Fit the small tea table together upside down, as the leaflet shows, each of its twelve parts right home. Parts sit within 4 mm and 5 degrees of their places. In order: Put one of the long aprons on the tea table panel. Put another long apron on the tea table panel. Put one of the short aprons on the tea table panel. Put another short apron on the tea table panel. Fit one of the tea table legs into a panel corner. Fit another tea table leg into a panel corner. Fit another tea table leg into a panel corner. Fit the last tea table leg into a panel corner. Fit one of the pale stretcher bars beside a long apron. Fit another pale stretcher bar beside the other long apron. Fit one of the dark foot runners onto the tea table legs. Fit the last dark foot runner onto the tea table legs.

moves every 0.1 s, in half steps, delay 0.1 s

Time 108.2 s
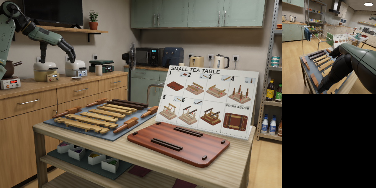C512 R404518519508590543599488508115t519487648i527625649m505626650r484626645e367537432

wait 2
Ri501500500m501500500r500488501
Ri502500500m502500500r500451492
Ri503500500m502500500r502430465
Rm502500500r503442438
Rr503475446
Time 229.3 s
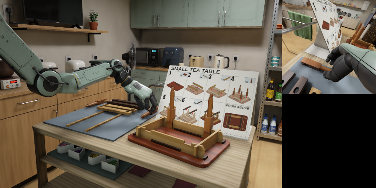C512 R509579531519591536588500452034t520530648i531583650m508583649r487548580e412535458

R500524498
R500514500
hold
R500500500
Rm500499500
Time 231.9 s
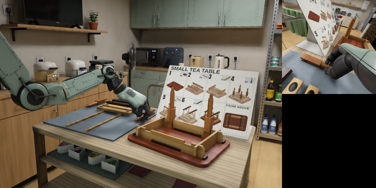C512 R502585518519591536588500453012t520542648i530572649m508574650r487551568e403545446

Rt500499500i500501500m500501500
Ri500501500m500501500
Rt500497500i500503500m500503500
Rt500493500i500506500m500507500r500499503
Rt499492500m500508500r500499506
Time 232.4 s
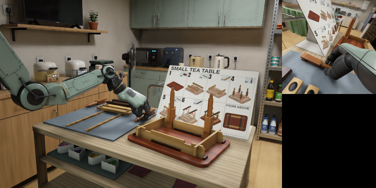C512 R502585518519591536588500453016t520540648i530575649m508576649r487550568e403545446

Rt499494500i500504500m500507500r500499507
Rt500497501r500499507
Rt500499501i500501501m501502501
Rm501498501r500500503
Rm500497500
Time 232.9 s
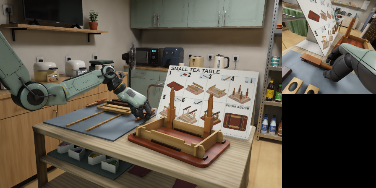C512 R502585518519591536588500453032t520531648i530581650m508585650r487548578e403545446

Rr500500501
hold
R500494500m500498500
R500486500m500497500
R500472500
R502462504t500498500i500502500m500501500
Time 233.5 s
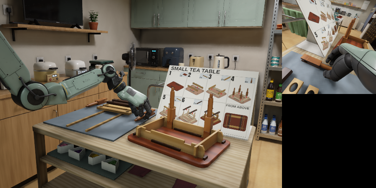C512 R502583518519591536588500452030t520532649i530581650m508581650r487548579e403545446

R509456514m500502500
R519458529500502500500
R526476539500504500500
R528500541500504500500
R521514531
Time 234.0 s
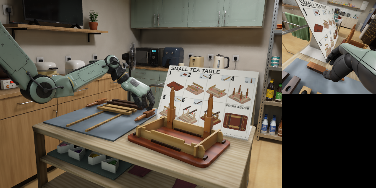C512 R506574525520591536587500451034t519530649i530583650m508582650r487548579e408540452

R509518518500502500500
R502512506
hold
hold
hold
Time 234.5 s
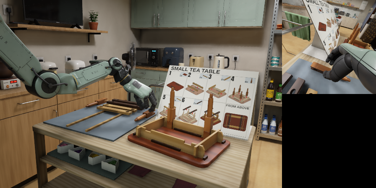C512 R508577528520591535586500450034t519530649i530583650m508582650r487548579e411537456

R502512500
R502522502
R500530502
R500532500500502498500
R500526498
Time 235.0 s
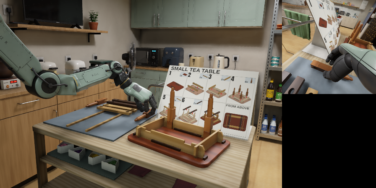C512 R508582528520591535586500450034t519530649i530583650m508582650r487548579e411537456

R500514500
hold
hold
R500500500t500502500i500497500m500498500
Rt500505500i500494500m500494500
Rt500505500i500494500
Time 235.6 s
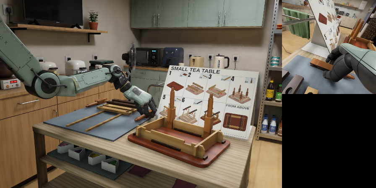C512 R508585528521591535586500449033t519530649i530582650m508582650r487548579e411537456

Rt500505500i500494500m500494500
Rt500504500m500499499
Rt500504499i500497499m500496498
Rt501510497i499494498m500494497r500500497
Rt501514496i499492497m499491497r500500496
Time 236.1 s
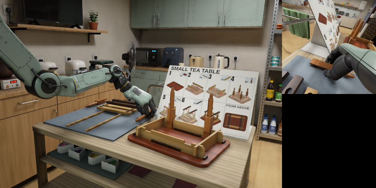C512 R509585528521591535586500449024t519535649i531576651m508578650r487548579e411537456

Rt502513496
R498494502t502513496i499491497m499490496r500500497
R498486502r500500497
R498472502r500500497
R500460500t502514497m500492498r500501497
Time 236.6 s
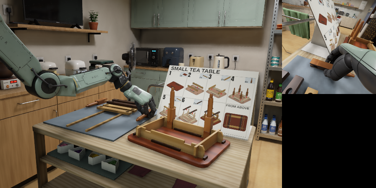C512 R508584528521591535586500449021t519536648i531575650m508576650r487548574e411537456

R500460498t502515496m500493498r500501497
R500468498
R500482500r500501497
hold
hold
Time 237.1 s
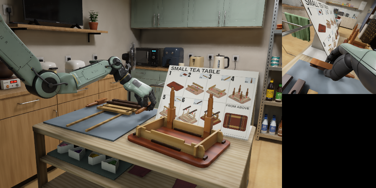C512 R508575528521591535586500449021t519535648i531575650m508576650r487550570e411536457

Rr500502499
R500500498500498500500
R500498498498496498500
R500496496496494494500
R498492492493488488500
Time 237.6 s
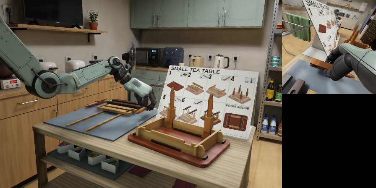C512 R508575528522591534587497452021t519535648i531575650m508576650r487552568e410537456

R497488486489480483500
R497486484487476481500
R497486484485476479500
R497486484485474477500
R497486482485474477500
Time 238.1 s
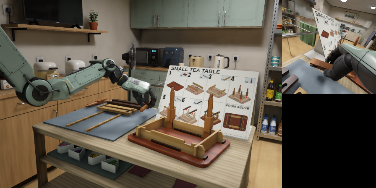C512 R508571524531591529593478471021t519535648i531575650m508576650r487552568e405542450

R497486478485476479500
R497486476485474479500
R497488474487474477500
R497488470487474477500
R495488470487474477500
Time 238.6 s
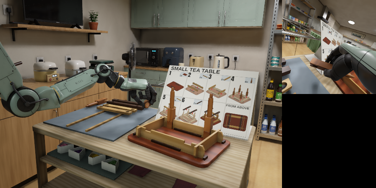C512 R508567516544586525589454502021t519535648i531575650m508576650r487552568e397550437

R497488470485476477500
R498490468485476479500
R498488466487474479500
R496488462487474479500
R496488460485474479500
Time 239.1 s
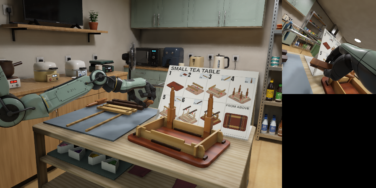C512 R508564508554580526576440527021t519535648i531575650m508576650r487552568e391553429

R498490462487476479500
R498490466489480481500
R498492468489482485500
R500492468491482486500
R500492468491482486500
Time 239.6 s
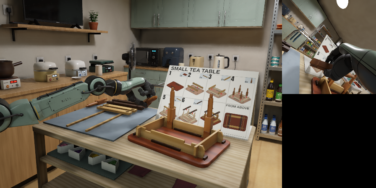C512 R508560498562572530555432549021t520535648i531575650m508576650r487552568e385556420

R499492470491484486500
R499492472489484485500
R497494470489482485500
R497494470491482486500
R500494468489482483500
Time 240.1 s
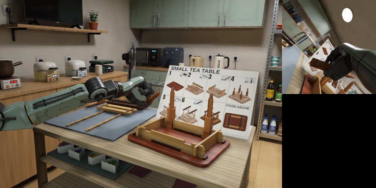C512 R508558490567567533538431562021t520535648i531575650m508576650r487552568e383556417

R500492466487480483500
R498492462487476483500
R498490458487474479500
R500490456485474477500
R500492456485474479500
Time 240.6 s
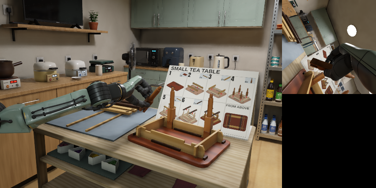C512 R507556480571558540510435575021t520535648i531575650m508576650r487552568e384556414

R500496460485474481500
R500496464483474479500
R502496466483474479500
R502500468485474481500
R500500468485474481500
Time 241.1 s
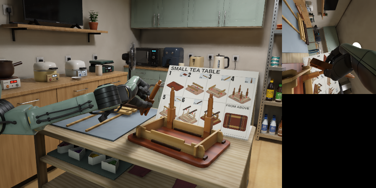C512 R508553470571549550478448582021t520535648i531575650m508576650r487552568e392555412

R500500468483474479500
R501500470483474479500
R501502474483474481500
R501504476483474481500
R503506478483474481500
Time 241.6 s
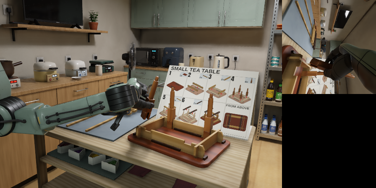C512 R507553461566541562446469578021t520535648i531575650m508576650r487552568e405551408

R503506480483474481500
R501506482483474479500
R501508482485476481500
R503510484487480483500
R502514490491486488500
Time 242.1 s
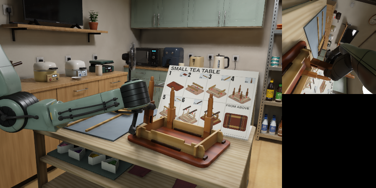C512 R507555457559538571427490567021t520535648i531575650m508576650r487552568e413547406

R500516494492492494500
R498516498496496498500
R500512500
R500506500
hold
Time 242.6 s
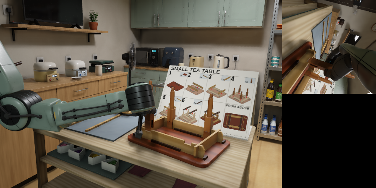C512 R508559456557538573422496563021t520535648i531575650m508576650r487552568e416546405

hold
R498502502498500502500
R496504502
R496512502
R498522500
R498524500
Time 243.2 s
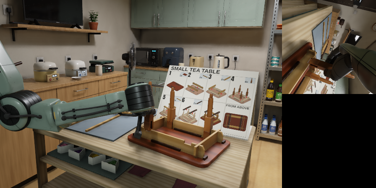C512 R507560456557539572422496563021t520535648i531575650m508576650r487552568e415546406

R500524500
R500526500
R500526500
R500524500
R500518500
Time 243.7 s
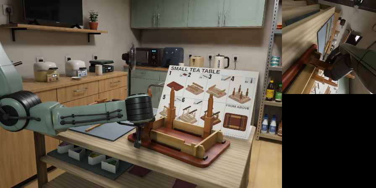C512 R507568456557539572422496563021t520535648i531575650m508576650r487552568e415547406

R498512500
R500508500
hold
hold
Rt502512497i499494498m500495498
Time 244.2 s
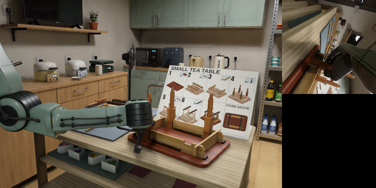C512 R507570456557539572422496563021t520535648i531575650m508576650r487552568e415547406

Rt501504499i500498499m500498499
Rt500499500i500501500m500501500
hold
Rt500499500i500501500m500501500
Ri500501500m500501500
Rt500497500i500503500m500503500
Rt500494500i500506500m500506500r500498503
Rt500495500r500497507
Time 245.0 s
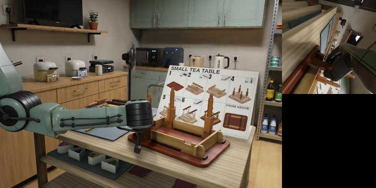C512 R507571456557539572422496563028t519532648i531579650m508580650r487552568e415547406

Rt500498500r500497508
Rr500499507
Rr500500505
Rr500500503
hold
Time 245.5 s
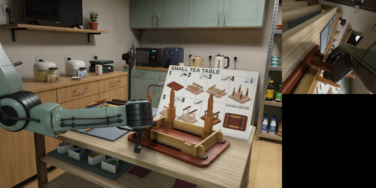C512 R507571456557539572422496563036t519529648i531583650m508584650r487549578e415547406

Rr500500501
R498498498
R494496494
R489492487
R477484479498500500500
R463480474496500502500t500501500i500499500m500499500
R445482487494498504500t500503500m500498499
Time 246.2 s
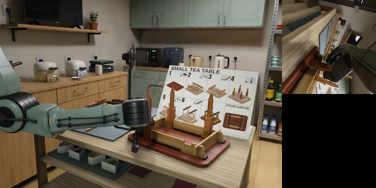C512 R504568453557540572422497563036t519529648i531583650m508584650r487549580e412548405

R431486509490496508500t500501500m500499500
R426494536488494509500
R427502562486492509500
R432504579488494507500
R440504587490494508500
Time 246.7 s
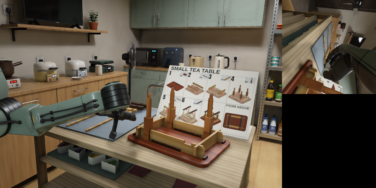C512 R484566460551552568420499560034t519530648i531582650m508583650r487549580e396554410

R443504593492494508500
R447504596492496506500
R449504596492496506500
R451504598494496506500
R453502600496496506500
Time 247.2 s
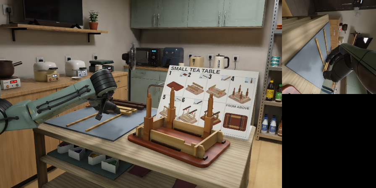C512 R468568485546561564418500558034t519530648i531582650m508583650r487549580e389555416

R453502600494496506500
R455504600494496504500
R459504600496496504500
R459504600496496506500
R459502602494496506500
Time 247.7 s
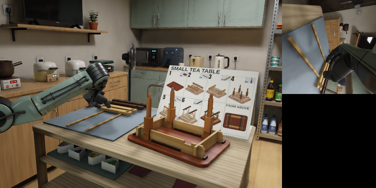C512 R456569510542567561417501556034t519530648i531582650m508583650r487549580e389555421

R461502604494496504500
R463502604494496504500
R465504604494496506500
R469502605494496506500
R471502607492496506500
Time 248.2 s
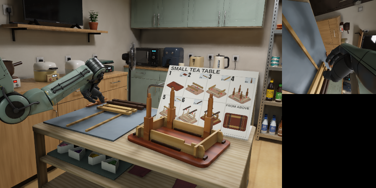C512 R445571538537573557415501553034t519530648i531582650m508583650r487549580e394551434

R475502607492496508500
R479502609492496508500
R485502607492494506500
R493502600492496506500
R498504590492496506500
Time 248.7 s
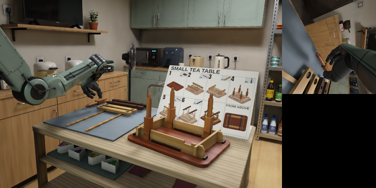C512 R437572569530581551413501550034t519530648i531582650m508583650r487549580e403537461

R499510570494496506500
R500518548
R499520524500500502500
R500514508500500500500
R502508502
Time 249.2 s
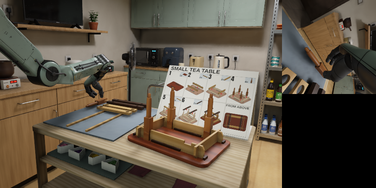C512 R437576583526584547412500548034t519530648i531582650m508583650r487549580e406529471

hold
hold
hold
R500510498
R500520498
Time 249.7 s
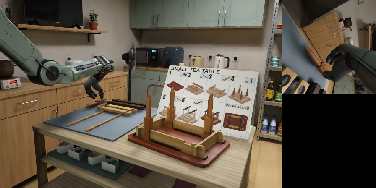C512 R437577583526584547412500548034t519530648i531582650m508583650r487549580e406528472

R500530498
R502530500
R500524498502498500500
R500512500
R500506500500500500500
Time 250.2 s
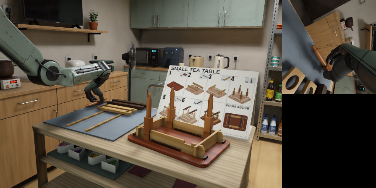C512 R437584583526584548412500547034t519530648i531582650m508583650r487549580e407528471

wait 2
Rt500501500i500499500m500498500
Rt500504500i500495500m500494500
Rt500508500
Rt500504500i499500500m500494500
Rt500504500m500495499
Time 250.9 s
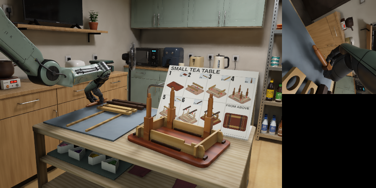C512 R437585583526584548412500548025t519535649i531580650m508578650r487549580e407528472

Rt500503499i499496499m500497498r500500499
Rt501509498i500493499m499495498r500500497
Rt501514496i500490498m499493497r500500496
hold
R502496498i499490498m500491497r500500497
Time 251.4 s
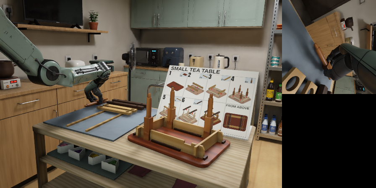C512 R437585583526584548412500548022t520537648i531580650m508577650r487549577e407528472

R502488498r500500497
R502472498r500500497
R502458498t500513496i499493498r500501497
R500460500
R498468502m500493497r500501497
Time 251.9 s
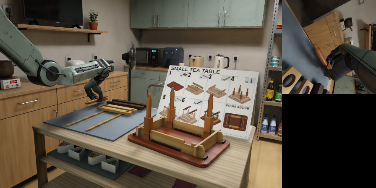C512 R437579583526584548412500548021t520536648i531577650m508576650r487549572e407529471

R498482502
Rr500501497
hold
hold
R502494496502504502500
R506486490506508504500
